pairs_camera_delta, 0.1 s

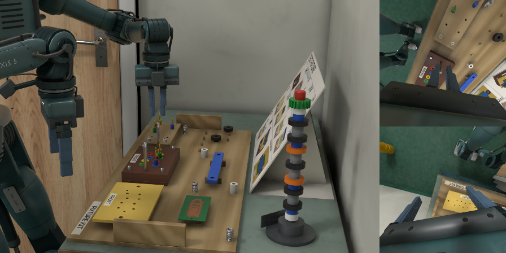R -239 57 1039, -1 95 32, -37 -30 88, 110. L -84 -41 1471, 0 95 31, 99 -4 11, 16. Base. Camera 557, 1 -95 -31

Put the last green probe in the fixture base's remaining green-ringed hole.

R: position x=+0 y=+0 z=+0 | L: position x=-6 y=-14 z=+46 rotation rx=+0.4 ry=-0.1 rz=+0.4 | base forward=+0 left=+0 turn_left=+0.0
